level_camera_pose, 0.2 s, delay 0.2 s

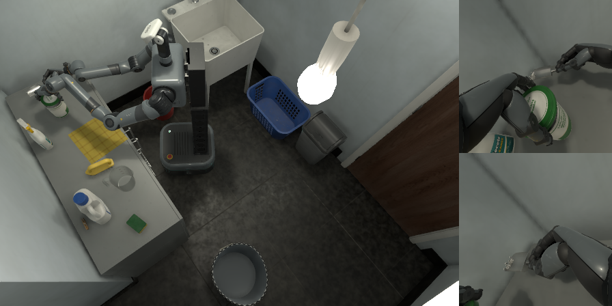R -1025 1603 1126, -52 20 -83, -84 7 54, 0, tips 17 37 123, 23 46 120, 6 57 124, -14 42 56. L -938 1558 997, -6 100 3, 98 6 -18, 96, tips 16 9 122, 30 -111 121, 6 -113 121, -18 -106 121. Base. Camera 1711, 6 92 39, 100 -7 0
R244901531448520417416507554000t500500500i500500500m500500500r500500500 L266889499494600503598506482096t500500500i500500500m500500500r500500500 B500500500

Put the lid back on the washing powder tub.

Rt507540476i499488493m500471479 L266890499494600503598506482090t499493501i500508502m500505501r500506501
